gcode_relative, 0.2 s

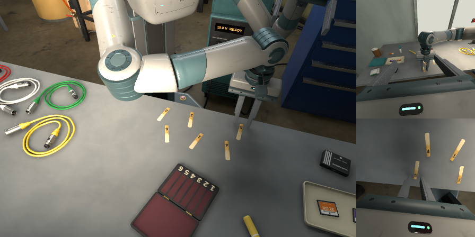R 615 -66 29, 0 0 -100, -81 -59 0, 30. L 567 125 278, 52 -80 -30, -82 -56 8, 128. Camera 889 -505 565, -55 38 -75, 56 83 1

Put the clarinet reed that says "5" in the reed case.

T1 G91 G1 X1.9 Y0.1 Z-3.9 A-0.5 B0.3 C0.0 S19.1
